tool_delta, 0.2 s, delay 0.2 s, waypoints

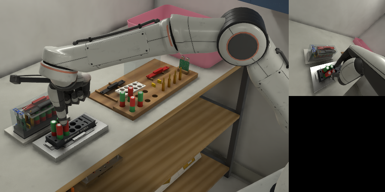R -211 710 999, -1 100 6, -6 -6 100, 13, tips 21 43 177, 22 91 178, 9 62 104, -14 58 93, -30 55 84. Camera 1604, 2 54 84, 100 -4 0

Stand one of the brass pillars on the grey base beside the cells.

R500501494500500500501t499500500i500499500m500500501r500499501l500500500
